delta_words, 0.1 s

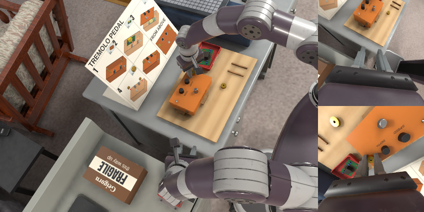R -58 996 632, 0 100 0, -86 0 -52, 19. L -85 905 275, 11 73 67, 99 0 -17, 34. Base. Camera 1827, -18 88 44, 98 19 0

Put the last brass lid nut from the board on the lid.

R left 1 cw 29 close 19 L right 0 tipaway 0 B500500500
